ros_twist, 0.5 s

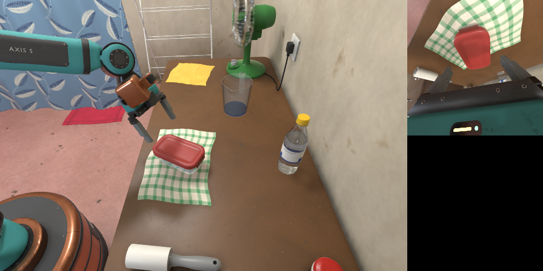R 696 234 145, 41 -22 -89, 46 89 0, 110. Camera 865 -279 601, -5 72 -70, 100 2 -5

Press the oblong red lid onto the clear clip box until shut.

twist: {linear: {x: -0.010, y: 0.007, z: 0.012}, angular: {x: 0.00, y: 0.00, z: 0.00}}
gripper: {position: 0.110}
